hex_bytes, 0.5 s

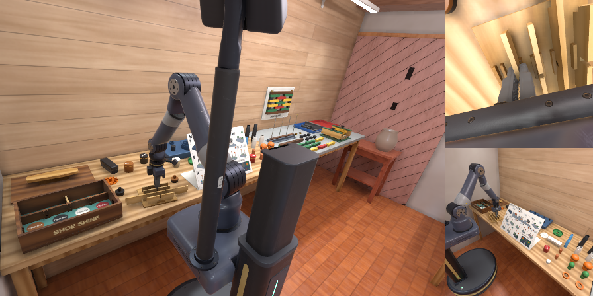R -248 653 956, -1 100 0, 51 0 -86, 6. Base. Camera 688, 5 39 92, 99 -12 0

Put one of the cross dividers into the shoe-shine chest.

7E98025FE80280080EFFF800800800
